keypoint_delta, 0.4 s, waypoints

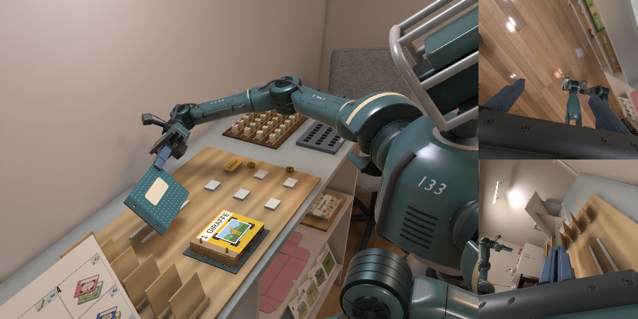R -189 662 1123, -23 20 -95, -61 73 30, 3. L 141 562 377, 0 100 0, -28 0 96, 110. Base. Camera 827, 1 49 87, 100 -2 0

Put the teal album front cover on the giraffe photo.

R594522489501501499523502494 L500500500 B500500500
